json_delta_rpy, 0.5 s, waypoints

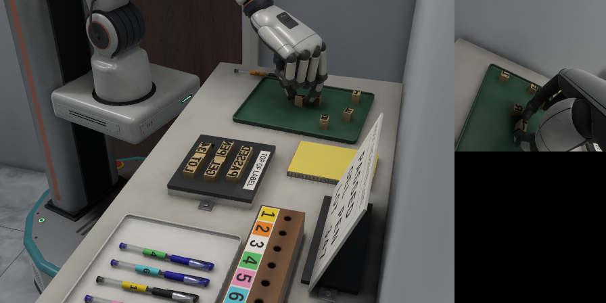R 578 -8 34, 7 -2 -100, 99 -11 8, 7, tips 28 44 177, 30 88 178, 7 57 90, -14 54 83, -30 54 78. Camera 1029 -981 598, -46 70 -55, 84 54 -2

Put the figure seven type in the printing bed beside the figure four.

{"arm": {"position": {"x": 0.0, "y": 0.0, "z": 0.2}, "rotation": {"roll": 0.2, "pitch": -0.5, "yaw": 0.6}, "grip": 0.00, "thumb": {"thumb_x": 0.1, "thumb_y": 6.5, "thumb_z": 0.3}, "index": {"index_x": 0.0, "index_y": -6.3, "index_z": 0.0}, "middle": {"middle_x": 0.0, "middle_y": 0.0, "middle_z": -0.1}, "ring": {"ring_x": -0.2, "ring_y": 0.1, "ring_z": -0.2}, "little": {"little_x": 0.7, "little_y": 0.1, "little_z": 0.1}}}
